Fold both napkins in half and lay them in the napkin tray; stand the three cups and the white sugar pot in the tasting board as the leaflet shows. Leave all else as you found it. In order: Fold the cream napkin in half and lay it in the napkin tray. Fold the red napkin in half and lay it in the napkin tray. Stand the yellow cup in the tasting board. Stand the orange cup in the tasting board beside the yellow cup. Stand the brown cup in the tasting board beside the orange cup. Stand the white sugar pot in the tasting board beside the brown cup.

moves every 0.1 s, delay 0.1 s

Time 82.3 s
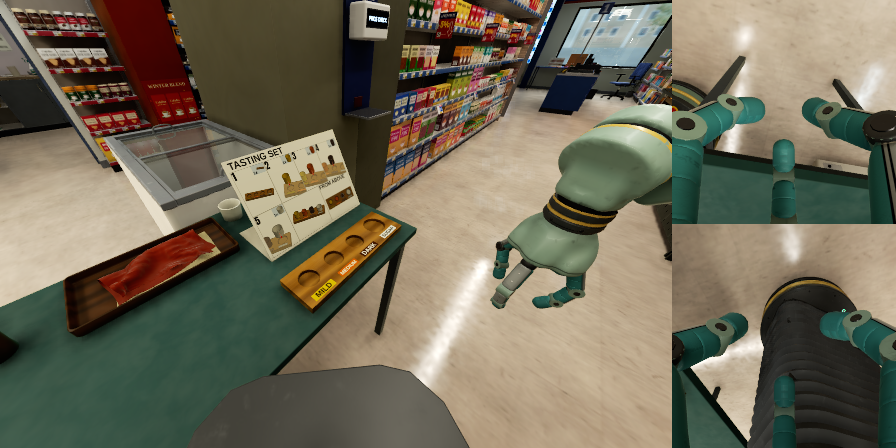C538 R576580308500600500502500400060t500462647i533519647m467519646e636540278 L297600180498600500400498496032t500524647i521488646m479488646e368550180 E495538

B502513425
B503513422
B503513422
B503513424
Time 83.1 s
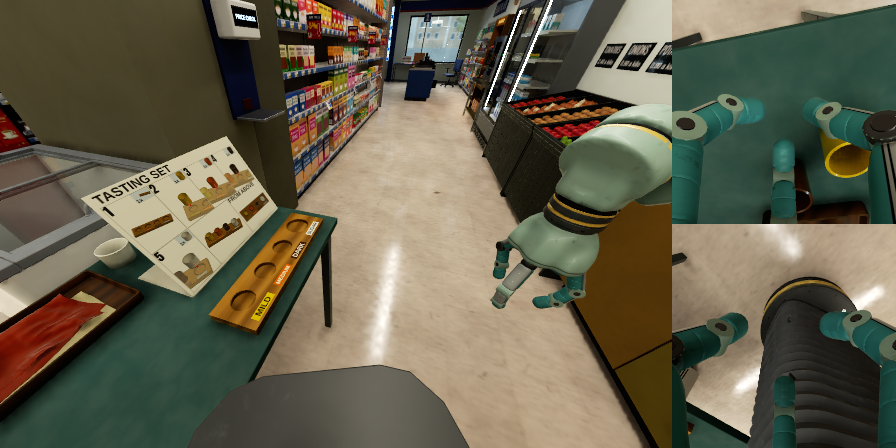C538 R576580308500600500502500400060t500462647i533519647m467519646e636540277 L298600180498600499400498496032t500524647i521488646m479488646e369550180 E495538

B501505469
B500503483
hold
hold
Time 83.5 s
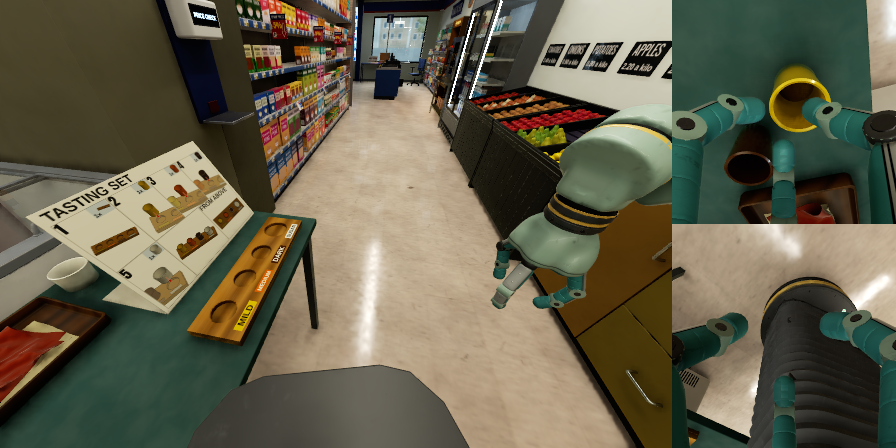C538 R576580308500600500501500400060t500462647i533519647m467519646e636540277 L298600180498600499400498496032t500524647i521488646m479488646e369550180 E495538

hold
hold
hold
hold
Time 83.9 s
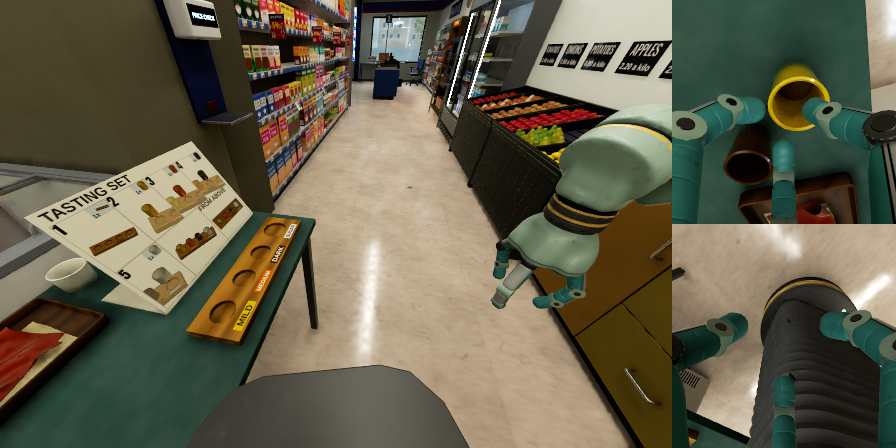C538 R576580308500600500502500400060t500462647i533519647m467519646e636540278 L298600180498600500400498496032t500524647i521488646m479488646e368550180 E495538

hold
Lt500504500i503498500m497498500
Lt500512500i510494500m489494500
Lt500520500i517490500m483490500
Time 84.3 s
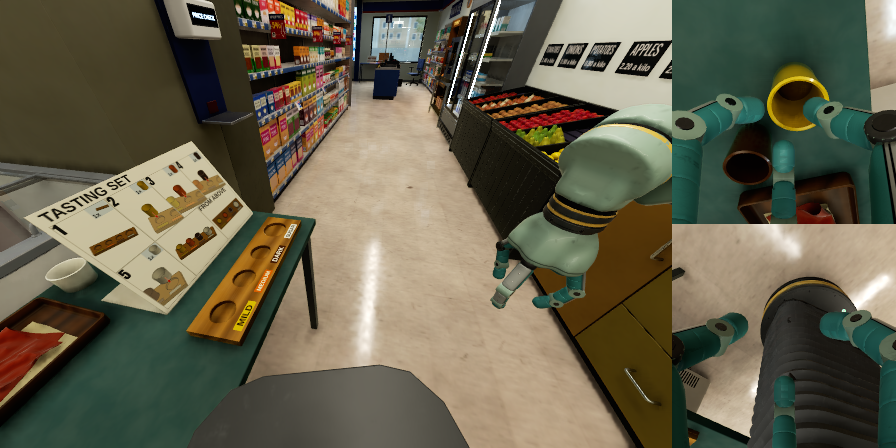C538 R576580308500600500502500400060t500462647i533519647m467519646e636540278 L298600180498600500400498496040t500528647i524486646m476486646e368550180 E495538

Lt500523500i521488500m479488500
hold
Lt500509500i509495500
hold
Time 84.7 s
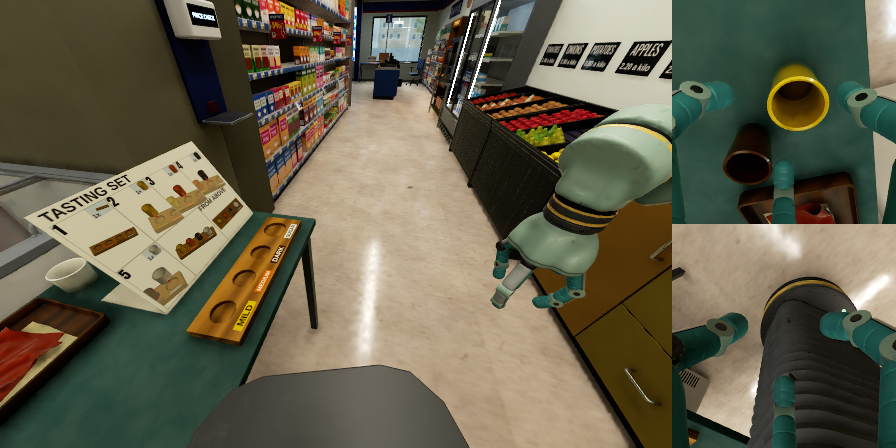C538 R576580308500600500502500400060t500462647i533519647m467519646e636540278 L298600180498600500400498496083t500550647i543475646m457475647e368550180 E495538

hold
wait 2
L498507505t500495500i496502500m504503500
L496517510
L494531514t500495500i496503500m504503500
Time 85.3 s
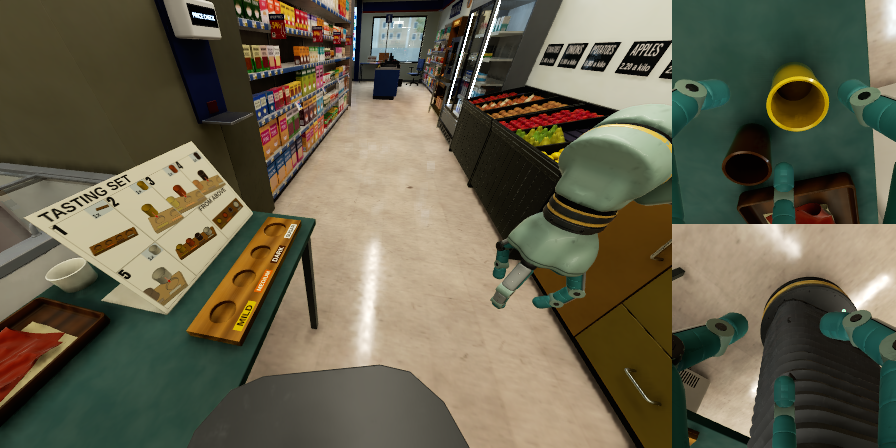C538 R576580308500600500502500400060t500462647i533519647m467519646e636540278 L297602181498600500400498496081t500548647i542475647m458476646e368551181 E495538

L494539513t500495500i496503500m504502500
L496539508t500495500i496502500m504502500
L499533504t500495500i496502500m504502500
L500521501t500495500i496502500m504502500
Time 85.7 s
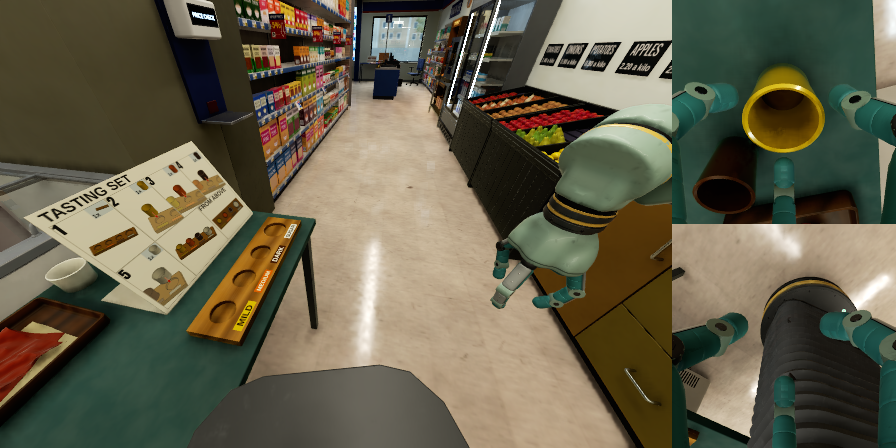C538 R576580308500600500502500400060t500462647i533519647m467519646e636540277 L295613184498600500400498496072t500543647i539478647m462478646e367557183 E495538

Lt500495500i496502500m504502500
Lt500494500i496502500m504502500
Lt500494500i496502500m504502500
Lt500494500i496503500m504502500
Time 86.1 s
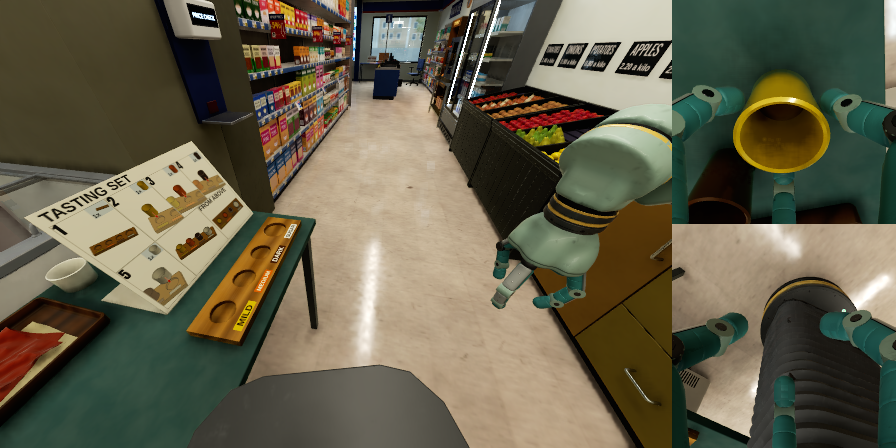C538 R576580308500600500502500400060t500462647i533519647m467519646e636540277 L295617184498600500400498496061t500537647i534480647m466480647e367560184 E495538

Lt500497500i496503500m504503500
Lt500500499i501500500m504503500
L502497499m504503500
L501487499t500494499i495503499m503502499
L501474499t500489498i488507497m508504498
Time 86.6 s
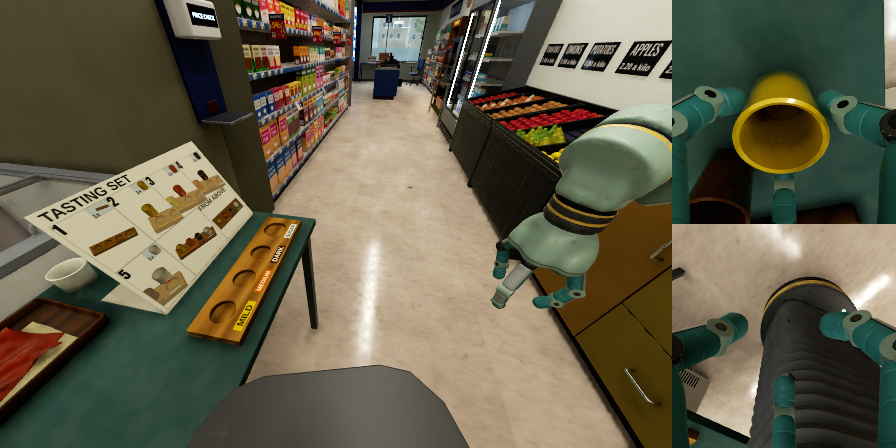C538 R576580308500600500502500400060t500462647i533519647m467519646e636540277 L295617185498600500400498496057t500536647i534480647m470483647e367560184 E495538

L502456500t500486496i483510495m513507495
L505444504500502500500e502470498
L516445514500507500500m514508495
L528454526500513500500
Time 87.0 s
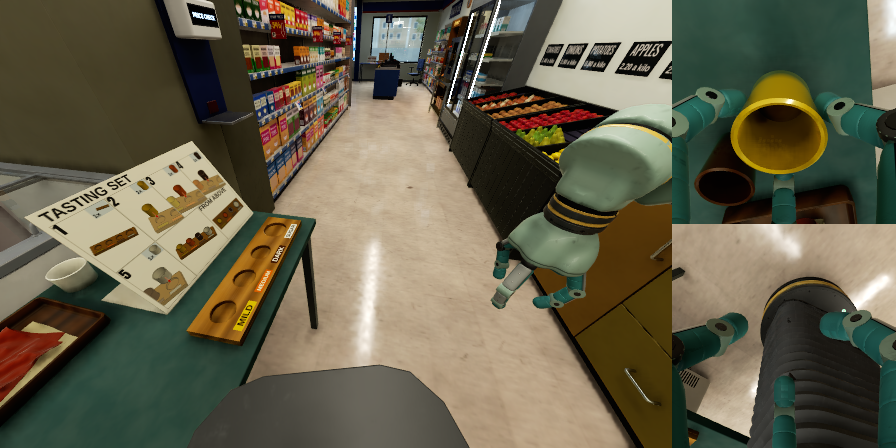C538 R576580308500600500502500400060t500462647i533519647m467519646e636540277 L296607185498600500400498497053t500532646i532480647m471483646e367554183 E495538

L540469537500519500500
L549482545500522500500
L554492550500525500500e519507472
L557497553501526499500
